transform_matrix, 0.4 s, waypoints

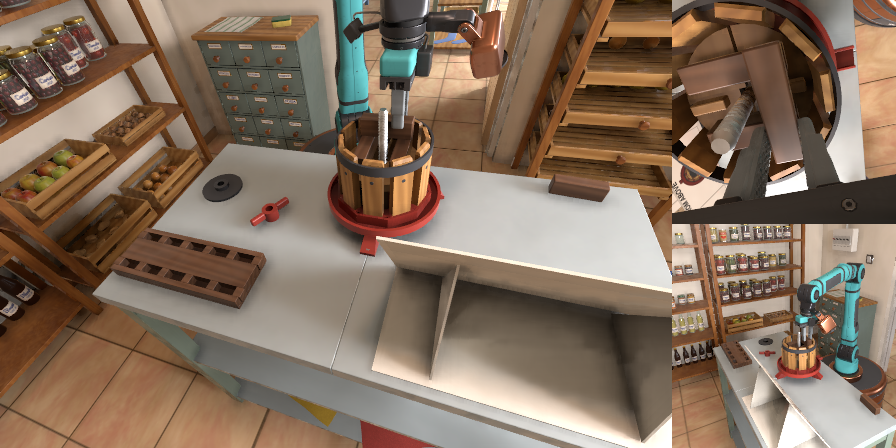R 662 15 202, 1 0 -100, -91 41 0, 26. Camera 1179 -123 508, -68 0 -74, 11 99 -10
matrix: -0.412 -0.911 0.006 0.662 -0.911 0.412 0.002 0.015 -0.005 -0.004 -1.000 0.202; gripper: 0.026

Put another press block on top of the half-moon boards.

matrix: -0.412 -0.911 -0.003 0.662 -0.911 0.412 0.003 0.015 -0.002 0.004 -1.000 0.202; gripper: 0.041
